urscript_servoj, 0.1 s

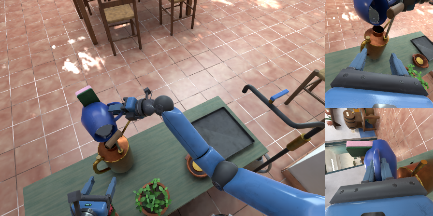R joints -16 40 77 37 -60 -133, 751 101 293, 58 72 -38, -14 -37 -92, 18. L joints 23 4 136 43 -94 149, 515 234 257, 73 -43 -53, -50 -87 1, 66. Torso joints 454. Camera 293 110 902, 51 -25 -82, -47 -88 -2
servoj([-0.2817, 0.7029, 1.3460, 0.6543, -1.0454, -2.3211]) # right
rq_move(206) # right
servoj([0.3946, 0.0643, 2.3746, 0.7428, -1.6482, 2.6058]) # left
rq_move(76) # left
set_torso([0.454])

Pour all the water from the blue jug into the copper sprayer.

servoj([-0.2813, 0.6857, 1.3679, 0.6704, -1.0209, -2.3380]) # right
rq_move(254) # right
servoj([0.3952, 0.0625, 2.3777, 0.7433, -1.6486, 2.6059]) # left
